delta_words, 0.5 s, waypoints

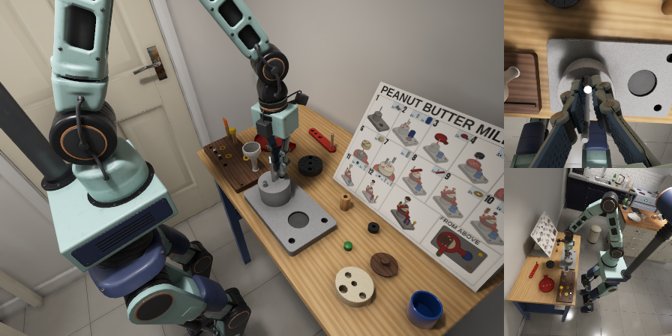R -3 511 565, 0 100 0, 74 0 -67, 11. Base. Camera 640, -11 67 74, 99 16 0

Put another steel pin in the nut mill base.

R down 12 tipaway 0 close 3 B500500500
